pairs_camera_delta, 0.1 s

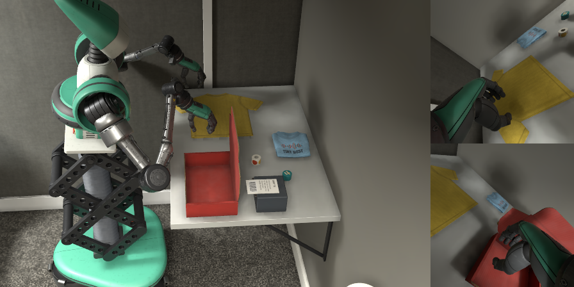R -53 -59 2049, 0 80 60, 99 -9 13, 39, tips 15 20 125, 21 74 126, 4 74 125, -12 75 122, -27 77 109. L -100 -257 2334, 0 79 61, -99 8 -11, 39, tips 16 -22 124, 21 -75 125, 4 -78 125, -12 -77 122, -27 -80 109. Base. Camera 1381, 0 -79 -61

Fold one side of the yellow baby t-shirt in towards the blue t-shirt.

R: position x=-6 y=-21 z=+32 rotation rx=+0.0 ry=+0.4 rz=+0.3 grip=-6 thumb thumb_x=+0 thumb_y=+4 thumb_z=-1 index index_x=+0 index_y=-5 index_z=-1 middle middle_x=+0 middle_y=-3 middle_z=-1 ring ring_x=+0 ring_y=-2 ring_z=+0 little little_x=+0 little_y=-2 little_z=+0 | L: position x=-12 y=-3 z=+19 rotation rx=+0.0 ry=+0.8 rz=+0.6 grip=-11 thumb thumb_x=+0 thumb_y=-12 thumb_z=-2 index index_x=+0 index_y=+8 index_z=-1 middle middle_x=+0 middle_y=+5 middle_z=+0 ring ring_x=+0 ring_y=+1 ring_z=+0 little little_x=+0 little_y=+2 little_z=+0 | base forward=+0 left=+0 turn_left=+0.0
